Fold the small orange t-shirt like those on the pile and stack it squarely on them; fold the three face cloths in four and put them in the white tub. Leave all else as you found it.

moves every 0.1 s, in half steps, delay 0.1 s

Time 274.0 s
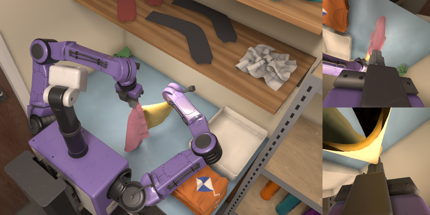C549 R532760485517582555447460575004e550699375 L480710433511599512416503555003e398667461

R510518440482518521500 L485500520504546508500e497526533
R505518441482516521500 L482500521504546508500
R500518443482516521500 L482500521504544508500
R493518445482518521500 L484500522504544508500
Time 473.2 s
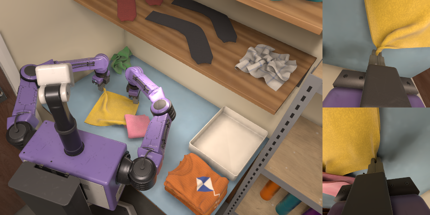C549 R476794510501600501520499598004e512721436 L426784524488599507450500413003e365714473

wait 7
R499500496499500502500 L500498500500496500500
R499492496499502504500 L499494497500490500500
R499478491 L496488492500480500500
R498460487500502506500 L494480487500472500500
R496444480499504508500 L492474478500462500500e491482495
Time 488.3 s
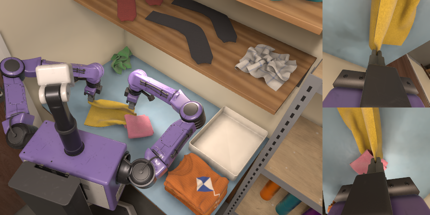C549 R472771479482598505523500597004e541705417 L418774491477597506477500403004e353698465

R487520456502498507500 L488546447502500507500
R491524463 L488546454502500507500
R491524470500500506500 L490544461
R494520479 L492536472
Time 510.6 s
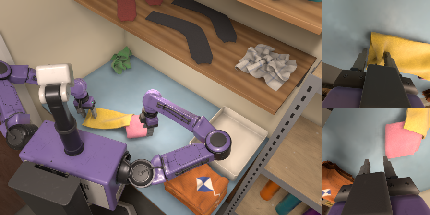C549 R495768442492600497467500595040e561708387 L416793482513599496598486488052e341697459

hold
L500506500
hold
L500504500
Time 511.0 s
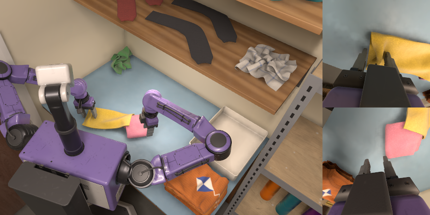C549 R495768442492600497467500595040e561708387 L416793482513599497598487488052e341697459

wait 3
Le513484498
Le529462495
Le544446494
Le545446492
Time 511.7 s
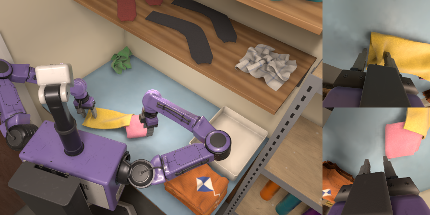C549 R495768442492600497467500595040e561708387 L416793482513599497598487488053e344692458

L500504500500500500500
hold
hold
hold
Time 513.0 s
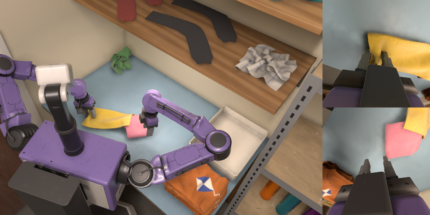C549 R495768442492600497467500595040e561708387 L417793482516599497598484488032e347689457

L511504499497502489494
L511502499498500487500
L511502499498500487495
L511502499
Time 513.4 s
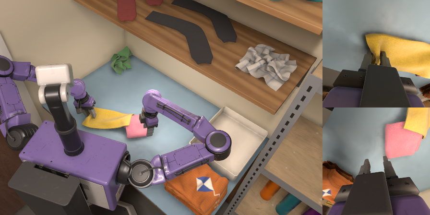C549 R495768442492600497467500595040e561708387 L418793482521598496597479488022e344690457

L509502499497500495495
L509500499
L509500499500500500494
L509500499
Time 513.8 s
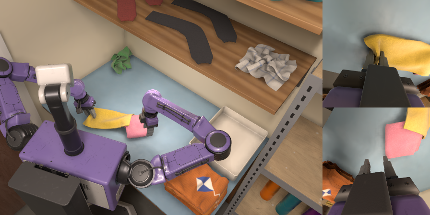C549 R495768442492600497467500595040e561708387 L420793481524597495596476488013e344691457

L507502498500500500494
L509502499500500500494
hold
hold
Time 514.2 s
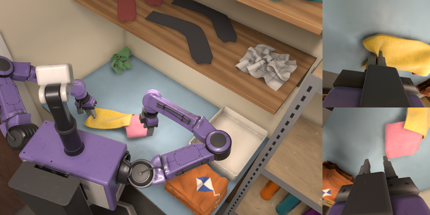C549 R495768442492600497467500595040e561708387 L421793481524597495596476488008e345691458

hold
L502504501
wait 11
L502500501
R500502500503500499500 L504492499499500502500
R500502500504500499500 L511480497501502504500
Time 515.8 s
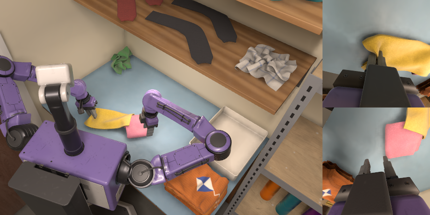C549 R495768442492600497467500595040e561708387 L422793481524597495596476488008e346690458

R501502498507500498504 L518466496502502507500
R503502499511500499500 L525454494505502510500
R503502499513500500500 L530446493504502512500
R501504498513500500500 L534444492504504514500
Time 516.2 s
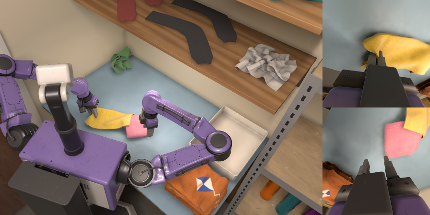C549 R495769442492600501467497595044e562709385 L424788481520598496597480487008e350685457

R501504498513500500503 L539446492504504514500e547464491
R500504500511500499500 L543448491504502514500e551468492
R500504500511500497500 L546452490503502516500
R498504499511500497500 L549454491503500516500
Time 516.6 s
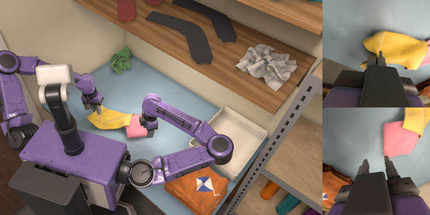C549 R496769442493599507467491594047e563710383 L430780479513599498598487485008e358680455

R498504499511500497500 L553456488503500516500
R498504499511500497500 L553462488502500513500
R496504499509500499503 L548468489502500513500
R496504499507500498500 L537476491501500511500
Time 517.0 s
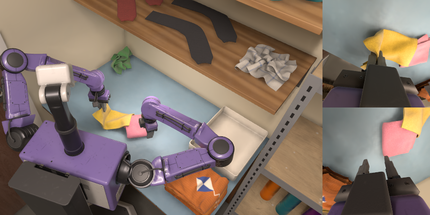C549 R495770442494599514467485593048e563711381 L438773478504600500599496485008e369675454

R497502501504500499500 L527484494
R498502499 L516490497
hold
hold
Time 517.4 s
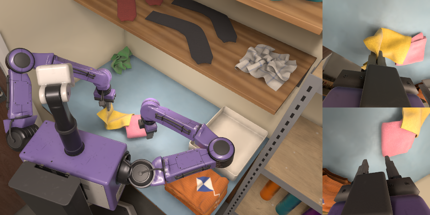C549 R495770442494599516467483593050e563711381 L443770477501600500599499485008e373674453

R500500500
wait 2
R500500500502500501500 L504500499499500502500
L511500499501500503500
R500500500504500501500 L524502498501500504500e526504504
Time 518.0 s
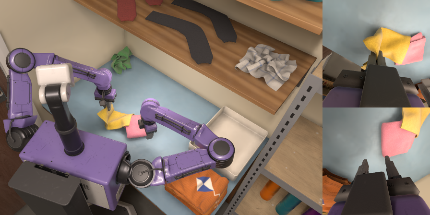C549 R495770442494598517467482593050e563711381 L443770477500600500599500485008e374674453

R499500502506500502500 L535502495501500504500e538506506
R497500501506500502500 L545502492500500506500e549506506
R497500501508500503500 L551502492e554506501
R496502501508500503500 L551506492501500503500e552508501
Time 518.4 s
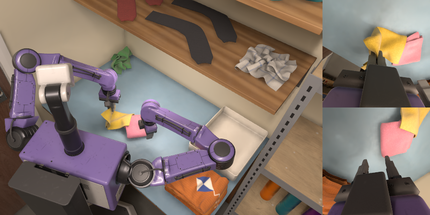C549 R495770442493598519467479592050e564712379 L450771476497600500599502485008e381675454

R496502501508500503500 L549512491e546512503
R496502501508500503500 L545518492501500498500
R495502503 L538524494499500496500
R496502501504500501500 L529524495
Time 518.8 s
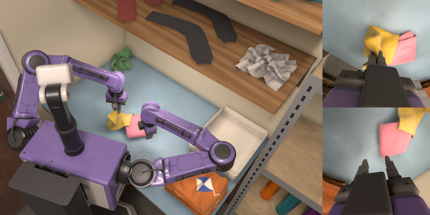C549 R494771443492597523468475591050e564713378 L457773475498600500599502485008e388677455

R497502501504500501500 L520520496
L511512497501500498500
hold
hold
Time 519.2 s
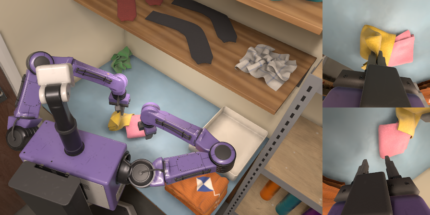C549 R494771443491597525468474591050e564713377 L460775474499600500599501485008e390678455

hold
R503500499 L498504499
R507500498 L498508499501500498506
R514500496 L501510498
R518498496 L505510497499500497526
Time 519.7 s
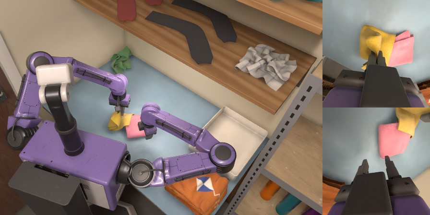C549 R494771442491596525468474591050e565714376 L460776474500600500599500485008e390679455

R521498494 L519508494
R523500495 L531504489500500500519
R521500494 L537500483
R521500494 L540498482
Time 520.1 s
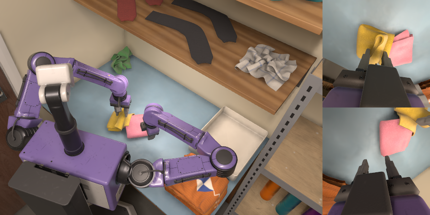C549 R498771442491596525468474591050e565715372 L462777473500600500599500485036e393679455

R516500495 L539496479
R516500497 L537494479
R514500496 L535492478e525506496
R514500496 L535492478
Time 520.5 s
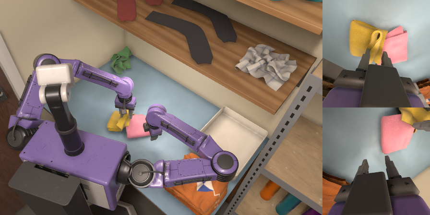C549 R500771441491596525468474591050e566717369 L468777470500600500599500485036e398680454

R514500496 L535490478
R511500497 L534488480
R509500499 L531486483
L528484486
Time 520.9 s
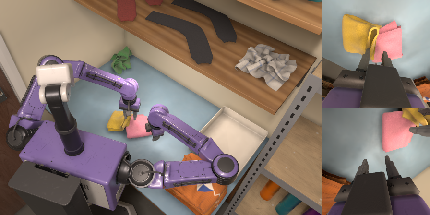C549 R502771441491596525468474591050e566718367 L474775467500600500599500485036e402680453

R503500499 L520484490
L515488492
L508492496
hold
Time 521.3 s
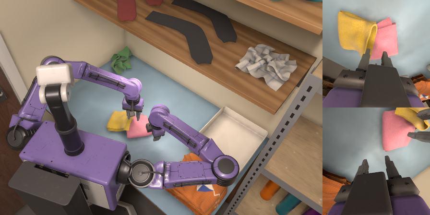C549 R503771441491596525468474591050e566718367 L477773465500600500599500485036e404680451

hold
hold
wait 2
R499500502498502499500 L493496502499502497500
R496500505 L485490506497502495504
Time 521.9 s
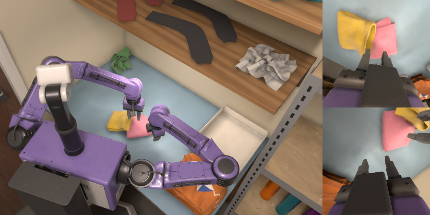C549 R503771440491596525468474591050e566718367 L478773465500600500599500485036e403680451

R489502513499502497500 L468480513497504491500
R482504523497504497497 L451474521496506486500
R472508533e493484565 L431480530496508482500e398490527
R466512539499506497500 L414492537496508482500e382498530
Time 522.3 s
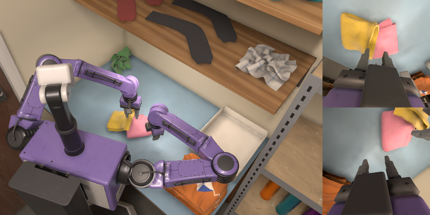C549 R501771443493597524469475592047e565715373 L473770467505600499598494482040e393678454

R459518545500506500500 L401508543496508482500e373508531
R457522547500506500497 L396520545496508482504e373518527
R458528545499506502500 L401532543496508482500e380528525
R459532541499506502500 L415540535495506484500e396536522
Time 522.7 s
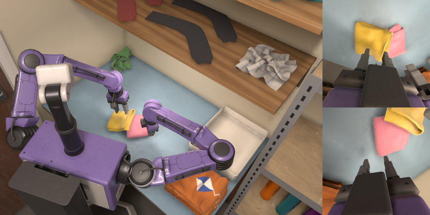C549 R495774449494597523472476593044e563713385 L458771474516599496596484479044e374680458

R468536533 L440548522496504486500
R475538523 L467550510499504491500
R487536515 L489546501
R492528506 L501536496
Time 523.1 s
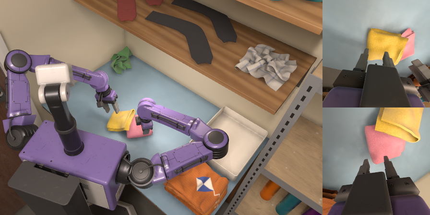C549 R490780455494597523474477594044e560714393 L448778478523597494594476476044e365685461

R497518503 L503522497
hold
L500504500
hold
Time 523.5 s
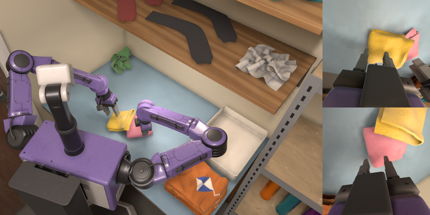C549 R490783455494597523474476594044e560714394 L449782477523597494594476476044e366685462

hold
hold
R500504500 L500506500
R500510500 L498512499
R500520500 L496522501
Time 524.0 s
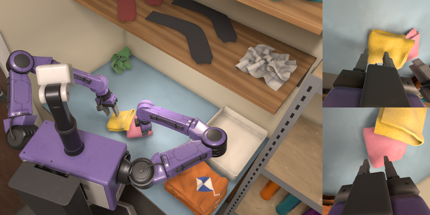C549 R489783455494597523474476594044e560715394 L449782477523597494594476476044e366686462

R500530500 L496530501
R500536500 L495538503
R500536500 L493540502e502520513
R500530500502502501500 L496534501499498497500e501520511
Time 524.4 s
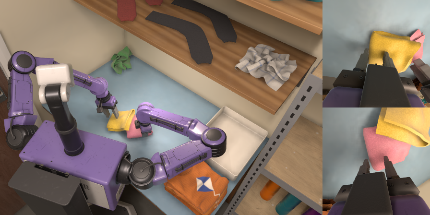C549 R489788455494597523474476594044e560716395 L448788478523597494594476476044e368688463

R500522500 L496526501e499516508
R498514499 Le501508504
L498508499500500500500
hold
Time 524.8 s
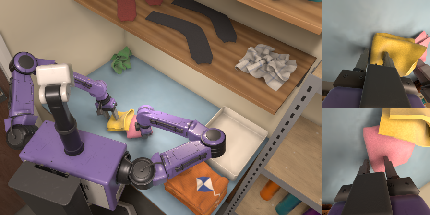C549 R489791455494597524475475594044e560718396 L447791478524597494594475477044e367689464

hold
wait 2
R500502500 L500502500
R500504500 L500504500
R499506502
